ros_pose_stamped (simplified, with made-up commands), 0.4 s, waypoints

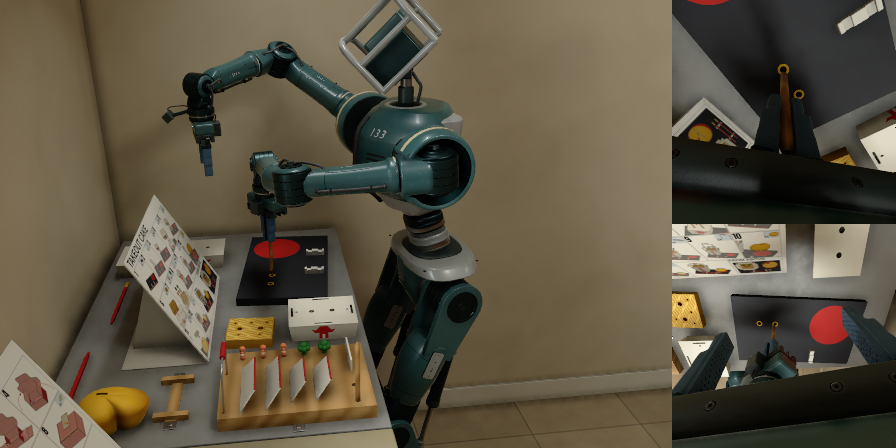R 498 -228 342, 0 0 -100, -1 -100 0, 110. L 355 -162 142, -1 0 -100, -49 87 0, 9. Base. Camera 623 1422 836, -26 -89 -38, -96 29 -2
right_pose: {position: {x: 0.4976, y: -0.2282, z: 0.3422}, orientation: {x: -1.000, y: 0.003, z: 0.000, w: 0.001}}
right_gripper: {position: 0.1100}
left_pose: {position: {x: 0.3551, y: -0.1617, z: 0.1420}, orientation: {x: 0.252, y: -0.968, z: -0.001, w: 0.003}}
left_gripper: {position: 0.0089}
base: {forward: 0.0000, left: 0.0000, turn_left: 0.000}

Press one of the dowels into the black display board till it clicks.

right_pose: {position: {x: 0.4976, y: -0.2283, z: 0.3422}, orientation: {x: -1.000, y: 0.003, z: 0.000, w: 0.001}}
left_pose: {position: {x: 0.3552, y: -0.1632, z: 0.1272}, orientation: {x: 0.252, y: -0.968, z: 0.005, w: 0.006}}
left_gripper: {position: 0.0000}
base: {forward: -0.0001, left: 0.0002, turn_left: 0.000}
